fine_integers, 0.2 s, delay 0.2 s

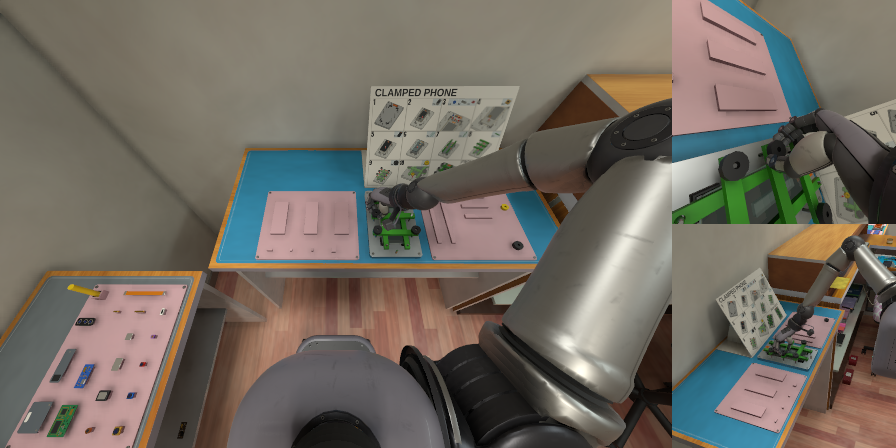R 486 -118 56, -1 1 -100, 82 57 0, 18, tips 11 23 104, 20 53 104, 5 55 105, -9 36 47. Base. Head 0 59. Camera 119 -4 603, 52 0 -86, 0 -100 0
48621,-11838,5625,-14467,-27704,-117,1761,1124,2342,10414,1983,5274,10436,523,5451,10537,-886,3622,4675,0,0,0,17,10292

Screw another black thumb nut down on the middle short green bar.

48734,-12068,5671,-25573,-18212,76,285,1360,3565,10113,1894,5012,10343,524,4876,10253,-883,3586,4733,3,3,1,11,10291
